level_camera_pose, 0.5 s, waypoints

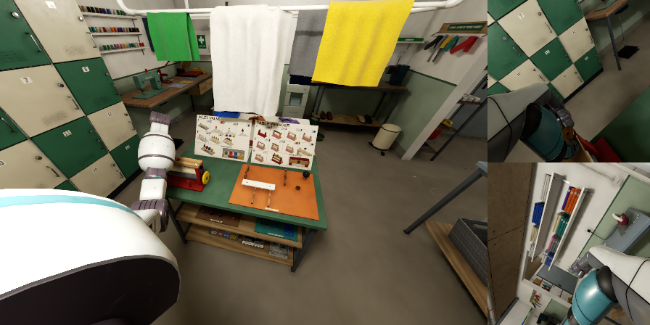R 648 339 -164, 25 -15 96, 97 -3 -25, 119, tips 21 -14 152, 30 130 154, 6 130 155. L -496 558 797, 1 100 1, 91 0 -42, 24, tips 21 -36 153, 29 -81 155, 6 -81 154. Base. Head 37 39. Camera 750, 0 63 78, 100 0 0
R662585209525485596597497475119t500500500i500500500m500500500 L376639449501600501591500458024t500500500i500500500m500500500 B500500500 E500500

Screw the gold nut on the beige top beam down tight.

R662585209524485596597497475119 L376639449499600499570500428003t502478493i500515495m500507497 E499500
